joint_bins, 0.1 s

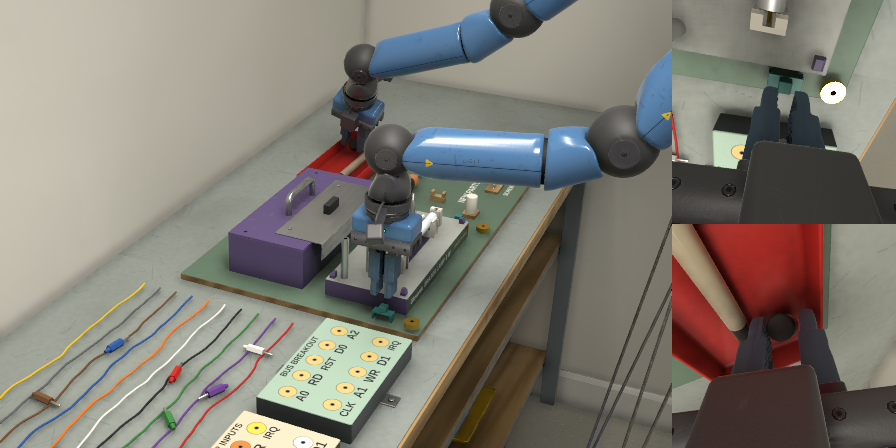R joints 29 40 30 -27 -59 -74, 560 -582 47, 1 -46 -89, 84 -48 25, 25. L joints -17 29 59 0 -88 -102, 580 59 72, 0 0 -100, -87 49 0, 12. Torso joints 819. Base. Camera 788 1435 873, -9 -89 -45, -100 8 2

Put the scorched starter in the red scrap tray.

128 128 129 128 128 128 80 128 128 128 128 128 128 71 128 128 128 128
